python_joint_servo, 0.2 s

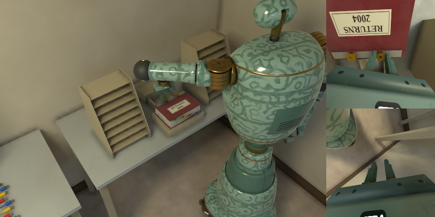R joints 13 34 -112 65 -29 -59 -111, 134 -281 591, 52 1 -85, 85 1 52, 22. L joints 94 61 -125 103 -116 66 -154, 401 360 915, 0 0 -100, 0 100 0, 24. Torso joints 424. Base. Camera -808 738 2041, 70 -21 -69, -34 -94 -6
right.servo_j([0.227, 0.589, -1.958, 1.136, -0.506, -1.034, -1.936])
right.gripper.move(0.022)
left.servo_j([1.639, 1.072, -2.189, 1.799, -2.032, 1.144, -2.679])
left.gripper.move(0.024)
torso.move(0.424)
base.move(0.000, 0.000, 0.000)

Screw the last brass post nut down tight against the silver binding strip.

right.servo_j([0.227, 0.588, -1.958, 1.134, -0.507, -1.035, -1.935])
left.servo_j([1.644, 1.076, -2.190, 1.803, -2.032, 1.148, -2.682])
left.gripper.move(0.020)
